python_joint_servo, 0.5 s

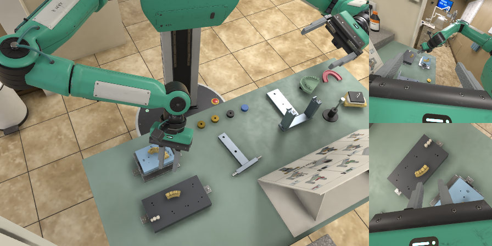R joints 95 33 -109 114 -124 82 111, 598 -146 107, 49 -20 -85, -40 -92 -1, 30. L joints -8 56 27 128 -48 59 -37, 430 294 332, 33 -94 -7, -92 -34 20, 110. Torso joints 670. Base. Camera 954 -160 899, -52 9 -85, 17 99 0
right.servo_j([1.660, 0.573, -1.909, 1.983, -2.165, 1.434, 1.941])
right.gripper.move(0.030)
left.servo_j([-0.139, 0.980, 0.474, 2.234, -0.837, 1.032, -0.637])
left.gripper.move(0.110)
torso.move(0.670)
base.move(0.000, 0.000, 0.000)

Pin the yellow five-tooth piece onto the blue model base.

right.servo_j([1.608, 0.457, -1.855, 1.775, -2.066, 1.593, 2.173])
left.servo_j([-0.140, 0.978, 0.474, 2.234, -0.837, 1.033, -0.638])
